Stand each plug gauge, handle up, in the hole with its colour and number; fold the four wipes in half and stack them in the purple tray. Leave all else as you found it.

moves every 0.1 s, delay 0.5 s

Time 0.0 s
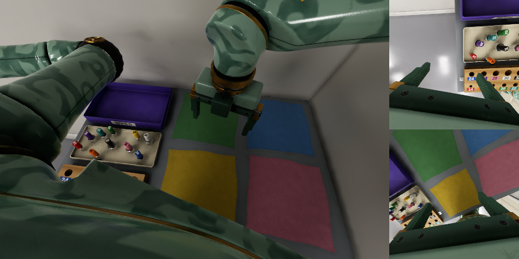C559 R512579299500600499592500460110e578506275 L375601313500600501591500460110e445555327

hold
B497501503
B490505510
R499499498 B481509519
B473513528
B466516535
B460518540
L499499498 B457519542
B457519543
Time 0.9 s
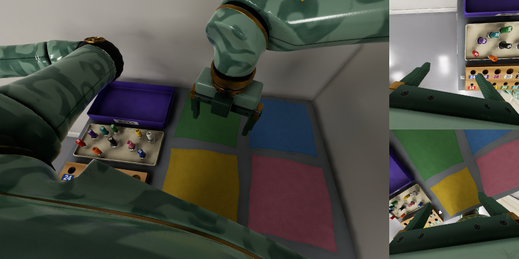C559 R511579299499600499592500460110e577506274 L375601313500600500592500460110e444555327

B458518541
B462517537
B469514531
B478510523
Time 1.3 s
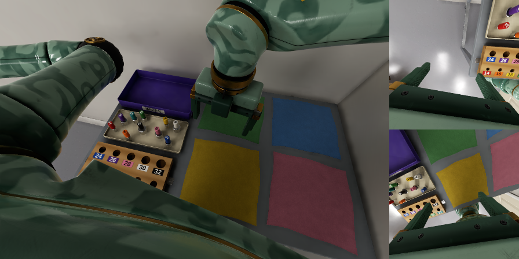C559 R512579299500600499592500460110e578506275 L375601313500600500592500460110e445555327

B487506513
hold
hold
hold
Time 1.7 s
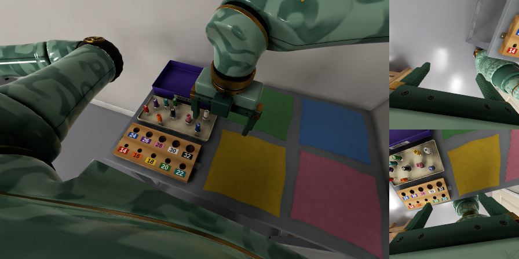C559 R512578299500600499592500460110e579506275 L375602313500600501592500460110e446555328

hold
hold
R503501499 L504499501500500500495
R507502499 L510499504500500500489
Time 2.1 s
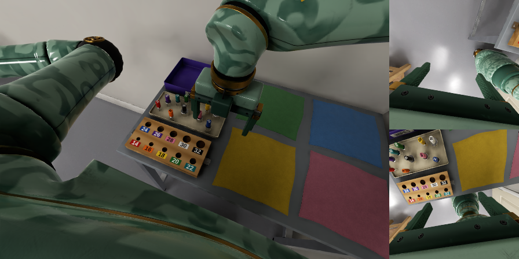C559 R512579299500600499592500460110e578506275 L375601313500600501592500460110e445555327

R511503498 L515499506
R514503498 L519499508500500500495
R517505498 L524499511
R520506497 L529500513500500500494
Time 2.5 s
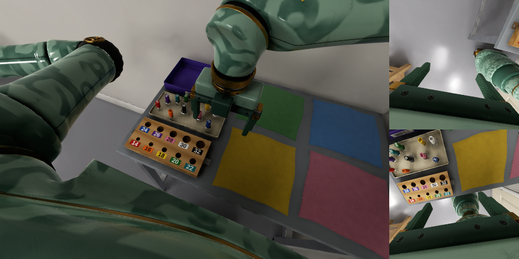C559 R512579299500600499592500460110e578506275 L376601313500600500591500460104e446555328

R525507497 L535501515
R528508496 L538501517500500500495
R528509496 L539501518
R528509496 L539502519500500499495
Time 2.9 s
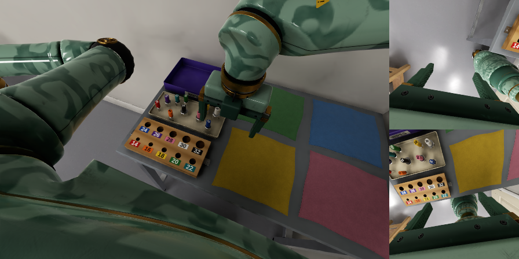C559 R518580299500600499592500460110e583506273 L384601317500600501592500460094e455556326

R529508496 L539503520
R529508496 L539504520500500500494
R528508496 L539505520
R529509496 L539505520500500499495
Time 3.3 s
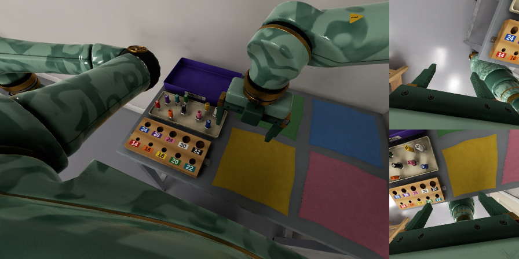C559 R529584297500600499592500460110e592508268 L399601324499600500592501460083e471557321

R529509496 L538506521
R529509496 L537507522500501500495e509528474
R528508496 L537507522e498544471
R528508496 L537509521501500499494e493539475
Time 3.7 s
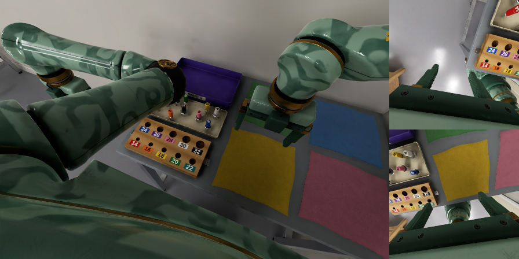C559 R541588296500600499592500460110e601509262 L416603332499600500592501460072e485560311

R528508496500501499500 L536510522501500499500e494527482
R528508497 L535510522501500499495e495517487
R526508497 L532509520e496512492
R522507497 L529508518501500499494e495509495
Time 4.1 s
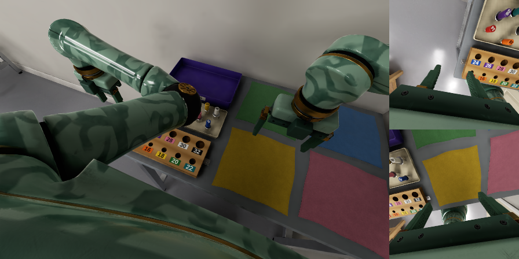C559 R553592295499600500592500460110e609511255 L432606342499600499592501460062e489571301

R518505497 L523507515
R515503498 L518505513500500500495
R512503498 L513504509
R508502499 L509502506
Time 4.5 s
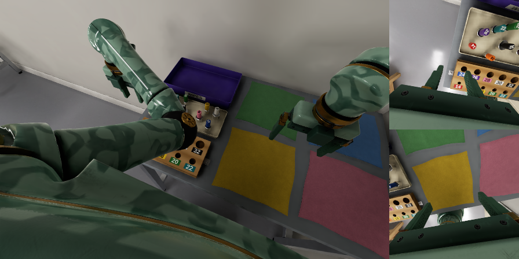C559 R565595293500600500592500460110e615513248 L448610350500600500592500460051e487579295

R503501499 L505500503
hold
hold
L499500500
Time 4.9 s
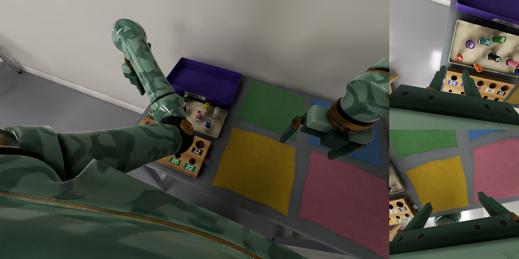C559 R572597292500600500591500460110e618514244 L456612356499600499592500460040e485581294

hold
hold
hold
L499499499
hold
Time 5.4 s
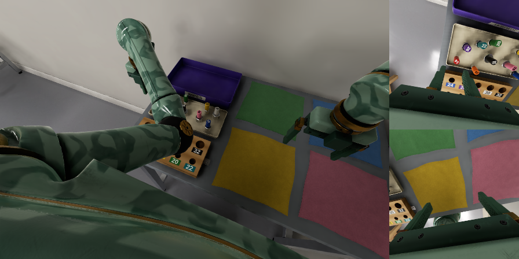C559 R573598292500600500591500460110e619514243 L458613357500600500592500460040e485582294

R499499499 L499499500
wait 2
L501502500500500499496
L502506501
L503511502
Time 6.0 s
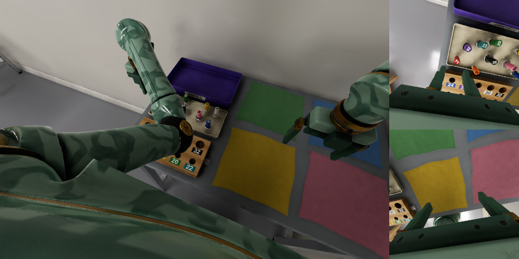C559 R573598292500600500591500460110e619514243 L457612357500600500592500460040e485582294

L503515502
L503516502
L503518502
L501518501501500500500
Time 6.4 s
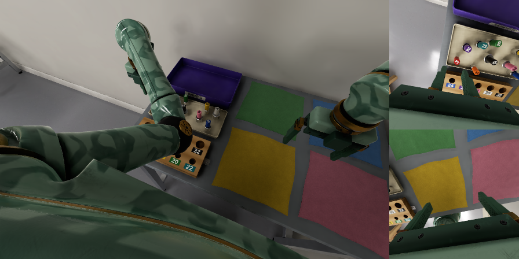C559 R573598292500600500591500460110e618514243 L458614357501600500592499460036e484582294

L501518500
L500517500
L500516500
L500513499
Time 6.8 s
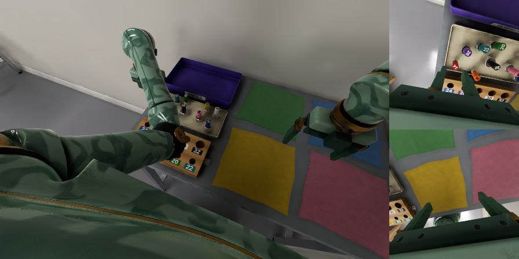C559 R573598292500600500591500460110e618514243 L459621358500600499592500460036e479587292

L500508499
L500503500
hold
hold
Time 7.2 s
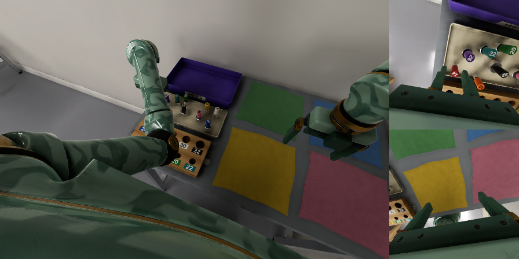C559 R573598292500600500591500460110e619514243 L460628359500600500592500460036e475591290

L501501500500500500497
L501502501
L501502501500500500497
L500500500500500500497
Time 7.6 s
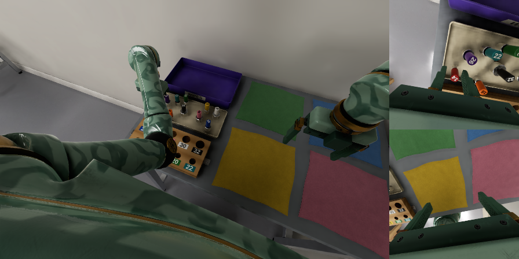C559 R573598292500600500591500460110e619514243 L460631358500600500592500460036e474592289

L500499499500500500497
L500499499500500500496
hold
L500500500500500500497
hold
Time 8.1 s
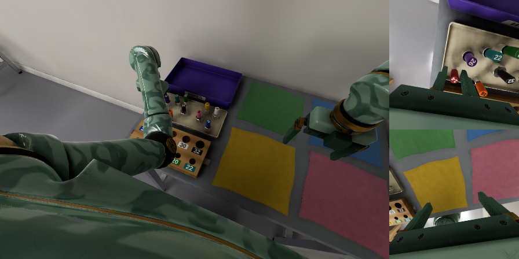C559 R573598292500600500591500460110e619514243 L460632359500600500592500460030e474592289

L500499500500500500497
hold
L500500500500500500497
hold
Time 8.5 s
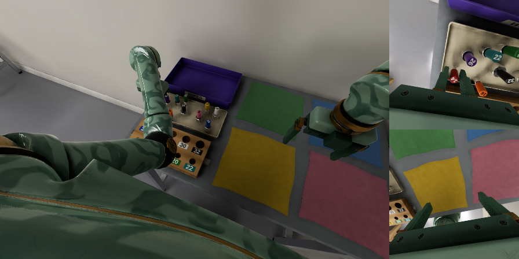C559 R573598292500600500591500460110e619514243 L460631359500600500592500460023e474592289

L499500499500500500497
hold
L500500500500500500497
L500500500500500500497
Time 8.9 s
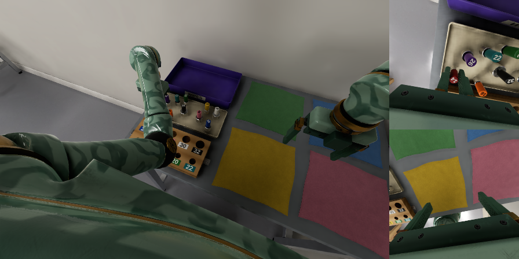C559 R573598292500600500591500460110e619514243 L460631359500600500592500460018e474592289

hold
L500500500500500500497
hold
Le496503499
Le484509498
Le472513498
Le465514499
L499500499e462512500
